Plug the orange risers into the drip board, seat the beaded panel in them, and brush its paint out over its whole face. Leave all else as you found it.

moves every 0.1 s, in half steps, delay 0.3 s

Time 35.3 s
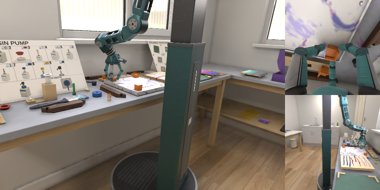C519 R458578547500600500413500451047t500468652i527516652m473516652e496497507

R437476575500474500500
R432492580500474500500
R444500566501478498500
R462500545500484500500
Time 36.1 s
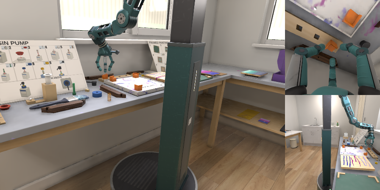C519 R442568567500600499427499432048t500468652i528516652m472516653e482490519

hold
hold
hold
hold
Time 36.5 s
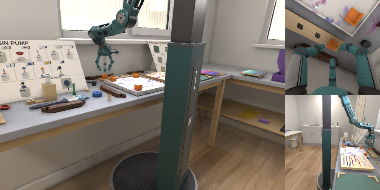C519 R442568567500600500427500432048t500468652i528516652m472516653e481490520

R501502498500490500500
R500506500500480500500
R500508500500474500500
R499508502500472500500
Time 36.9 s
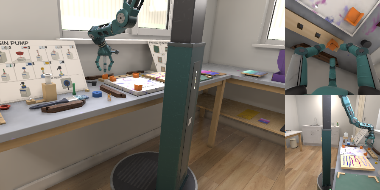C519 R442568567500600500427500431048t500468652i528516652m472516653e481490519

R500510500500472500500
R500512500500472500500
R500526500500480500500
R500538500500490500500
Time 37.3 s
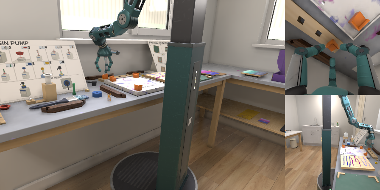C519 R442570567500600500442500419048t500468652i528516652m472516653e483491518

R500540500
R500532500
R500518500
R500506500
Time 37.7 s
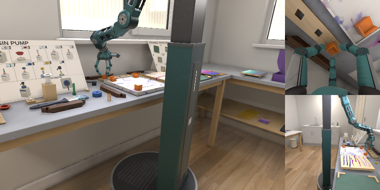C519 R442576567500600500452500412048t500468652i528516652m472516653e483491518

hold
hold
R500500500t500504501i495497500m505497500
Rt500510501i491495500m510494500
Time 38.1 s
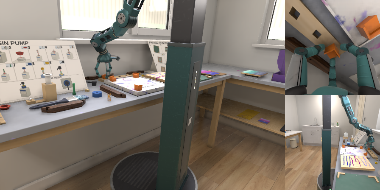C519 R442579567500600500451500413048t500468652i528516652m472516653e481490519

Rt500502500i496498499m504498499
Rt500507498i491495497m509495497
Rt500509496i489494495m512493494
Rt500511496i489494496m512493495
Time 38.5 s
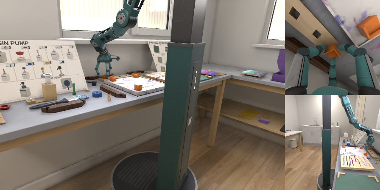C519 R442579567500600500451500413036t500473653i523513653m477513653e481490519

R500492500t500509497i493496497m510494496
R500476500t500507497i495497498m508495497
R500458500
R500442500t500507498m508495497
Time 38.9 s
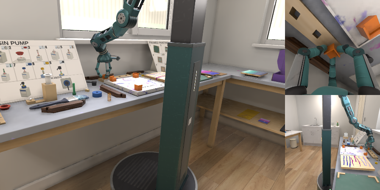C519 R442579567500600500451500413031t500474652i519511651m479512652e481490519

R510446507502514508500m508495497
R529466518506536519500
R547488527508554527500t500508497i493496497m510494496
R552502530511562531500t500507497i495497498m508495497
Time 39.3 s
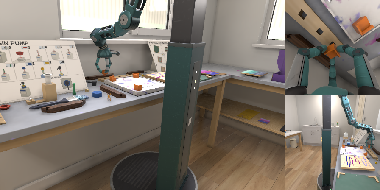C519 R442569568499600500451500413032t500474652i519511651m479512652e485492517

R554508531513564532500t500508497i494496498m509494497
R555508529513564532500t500509497i493495497m510493496
R557504526513564532500t500510496i491494496m511492495
R558500522513564532500i491494496m511492495
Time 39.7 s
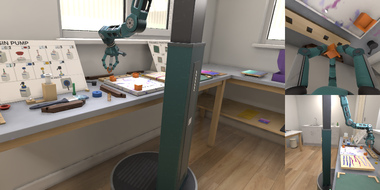C519 R450567573482598510422492437032t500474652i519511651m479512652e494496514

R560498519513564532500i492494496m511492495
R560498516513562532500i492494496m511492495
R559496513514562533500i492494496m511492495
R559494509514564533500i492494496m511492495
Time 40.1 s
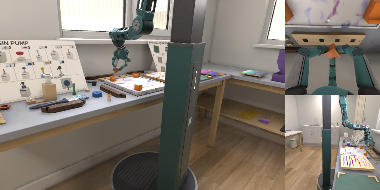C519 R462567579469590531406476476031t500474652i519511651m479512652e503498508

R556492505513564534500i492494496m511492495
R556492501512562533500i492494496m511491495
R557492499512562533500i492494496m511491495
R556492496512564533500t500508497i494495497m509492496
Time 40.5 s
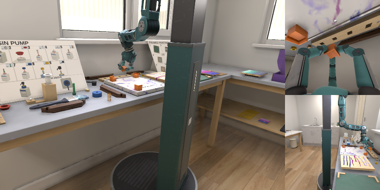C519 R474566582468578553413454515031t500474652i519511651m479512652e511499500

R557492494512564533500t500507497i495495497m507493496
R557494492509564534500t500508497i494495497m508492496
R555496491509564534500t500507497i495495497m507493496
R552496487508564532500t500507498i495495498m507493497
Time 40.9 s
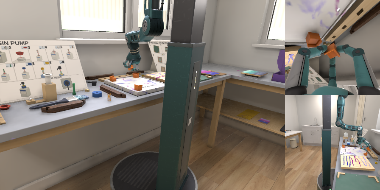C519 R486564582479566572440433544031t500474652i519511651m479512652e515499492

R552496487508564532500i496496498m506493497
R551498484507564533500i496496498m506493497
R550500483505564532500i495495497m507493496
R547500480505564532500i495495497m507492496
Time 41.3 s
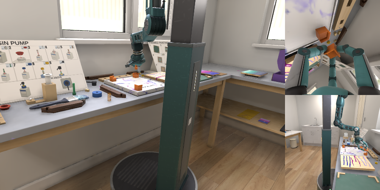C519 R498563580500559581482421558032t500474652i519511651m479512652e517498485

R545498479505564532500i495495497m507492496
R544500478505564532500i496496498m506493497
R540500476505564532500i496496498m506493497
R538498475505564532500i496495498m506493497
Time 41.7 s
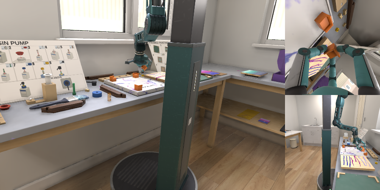C519 R509563577523558578528419552032t500474652i519511651m479512652e518497480

R537496474504564534500i496495498m506493497
R533496472504564534500i496495498m506493497
R529496472507564533500i496495498m506493497
R528496469507564533500i496495498m506493497
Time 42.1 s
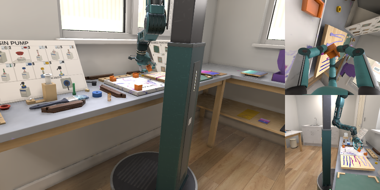C519 R518563571542564565565429528032t500474652i519511651m479512652e517496477

R528494469504564534500i496495498m506493497
R525494470504564534500i496495498m506493497
R521496468505564532500i496495498m506493497
R521496466505564532500t500508497i496495498m506493497
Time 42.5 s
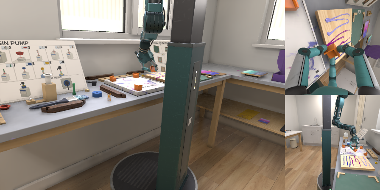C519 R524562565551573545585448489032t500474652i519511651m479512652e515495473

R519496465505564532500i496495498m506492497
R519496465505564532500i496495498m505492497
R517500464506564531500i496495498m506492497
R515502463506564531500i496495498m506492497
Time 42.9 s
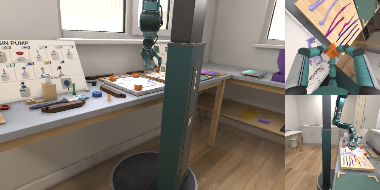C519 R529561557548584525580469449032t500474652i519511651m479512652e511494470

R514502465505566530500i497495498m506492497
R513504464505566530500i497495498m506492497
R513508464505566528500i497495498m506492497
R511510463505566528500i497495498m506492497
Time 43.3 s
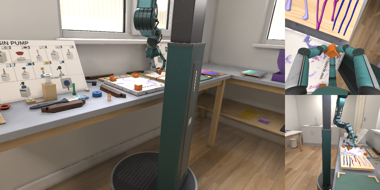C519 R532562549535593509553488416032t500474652i519511651m479512652e505493467

R510510464504566527500i497495498m506492497
R508510468505564525500i497495498m506492497
R505508473504556522500i497495498m506492497
R502506479505542516500i497495498m506492497
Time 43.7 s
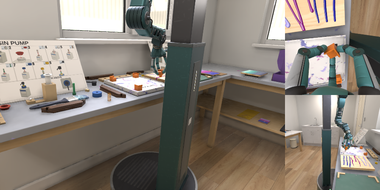C519 R533563541516599500510498401032t500474652i519511651m479512652e498492466

R502504488503526511500i497495498m506492497
Ri497495498m506492497
Ri497495498m506492497
R500500500498500499500i497495498m506492497
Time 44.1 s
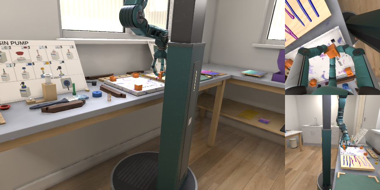C519 R534565536501600500474501403032t500474652i519511651m479512652e491491468

Ri497495498m506492497
Ri497494498m506492497
Ri497494498m506492497
Ri497494498m506492497
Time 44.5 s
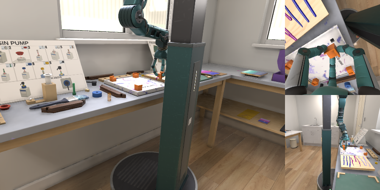C519 R534565536500600500471500404032t500474652i519511651m479512652e490491468

Ri497494498m506492497
Ri497494498m506492497
Ri497494498m506492497
Ri497494498m506492497
Ri497494498m506492497
Ri497494498m506492497
R504510500500502500500i497494498m506492497
R512528502500506500500i497494498m506492497
R514536503501508498500i497494498m506492497
R508534502i497494498m506492497
R502526501i497494498m506492497
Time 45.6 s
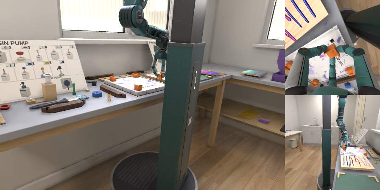C519 R534567536500600500470500404032t500474652i519511651m479512652e491491468

R500518500i497494498m506492497
R500516500i497494498m506492497
R500516500i497494498m506492497
R500518500i497494498m506492497
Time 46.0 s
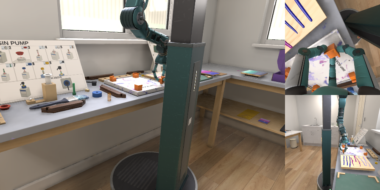C519 R536573537501600500468500405032t500474652i519511651m479512652e492492471

R500520500i497494498m506492497
R500516500i497494498m506492497
R500508500i497494498m506492497
Ri497494498m506492497
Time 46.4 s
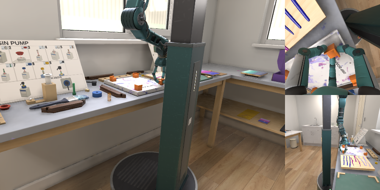C519 R536577537501600500468500405032t500474652i519511651m479512652e493493472

R500502500t500508497i496494497m507491496
Rt500509497i494493497m508491496
Rt500505498i497496498m504495498
Rt500499500i500500501m500500501
Ri501501500m499501500
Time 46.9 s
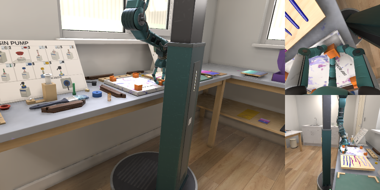C519 R536578537501600500468500405031t500474652i519511651m479512652e493493472

Rt500498500i502501500m499501500
Rt500498500i502501500m498501500
Rt500497500i503502500m498501500
Rt500492500i509505501m492505500
Rt500493500i509505501
hold
Ri504502501
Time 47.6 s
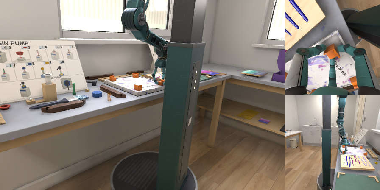C519 R536578537501600500468500405039t500470652i522513651m476514653e493493472

R500490500
R500470500
R500448500
R500432500
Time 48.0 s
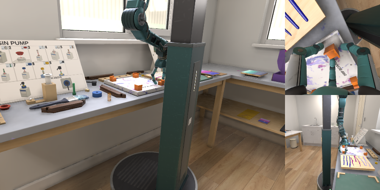C519 R536578537501600500468500405054t500464652i530517652m469518653e493493472

R500432500
R500446500
R500466500
R500484500
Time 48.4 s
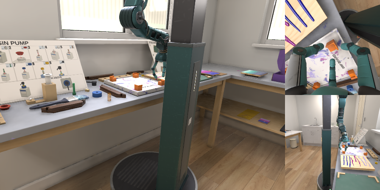C519 R536567537501600500468501405055t500464652i530518653m469518653e491492470

hold
hold
hold
B496500500
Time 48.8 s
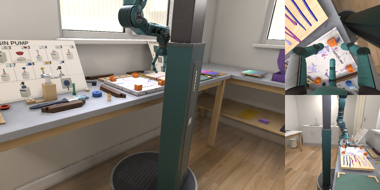C519 R536561537501600500468500405055t500464652i530518653m469518653e490491469

B488500500
B478500500
B469500500
B461500499
B454500499
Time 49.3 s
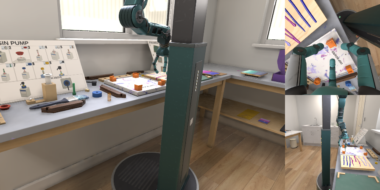C519 R538561535501600500468500405055t500464652i530518653m469518653e492491468

B447500499
B441500499
B436500499
B432500499
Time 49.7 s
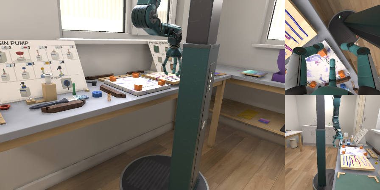C519 R553561527501600500468500405055t500464652i530518653m469518653e505491460

B429500499
B427500499
B426500499
B426500499
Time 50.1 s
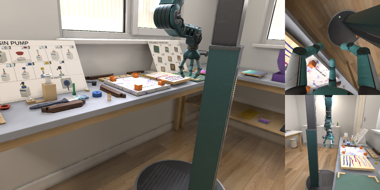C519 R577561514501600500467500406055t500464652i530518653m469518653e527491448

B428500498
B431500498
B434500499
B439500499
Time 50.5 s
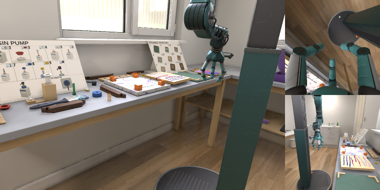C519 R604561499501600500467500406055t500464652i530518653m469518653e554491433

B445500499
B452500499
B460500500
B468500500
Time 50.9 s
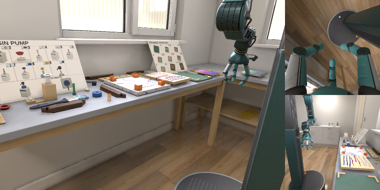C519 R627561485501600500467500406055t500464652i530518653m469518653e578491419

B476500500
B484500500
hold
hold
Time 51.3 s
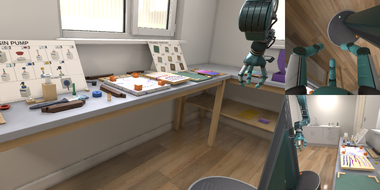C519 R641561477500600500467500406055t500464652i530518653m469518653e593491410

hold
hold
hold
hold
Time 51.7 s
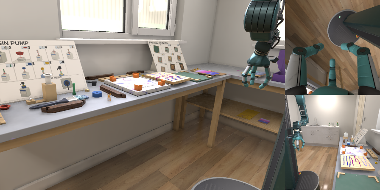C519 R643561476501600500466500406055t500464652i530518653m469518653e596491408

hold
R500506500
R499514502e500514500
R499524502e500528500
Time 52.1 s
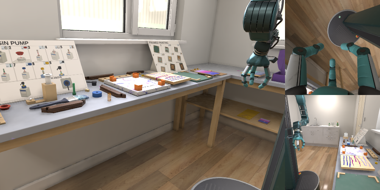C519 R643561476501600500467500406055t500464652i530518653m469518653e596491408

R500534500e498538499
R501542498e500542500
R501550498e500544500
R500552500e502544501
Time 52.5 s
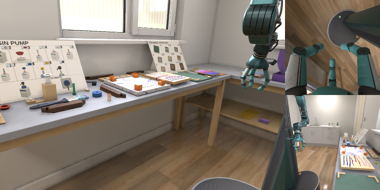C519 R643565476501600500467500406055t500464652i530518653m469518653e596494409

R499548502e502542501
R499544502e500542500
R500542500e500542500
R500540500e498542499
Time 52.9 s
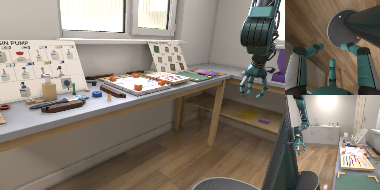C519 R643575476501600500467500406055t500464652i530518653m469518653e596502409

R500542500e498542499
R498544499e500542500
R498542499e500542500
R500540500e498542499
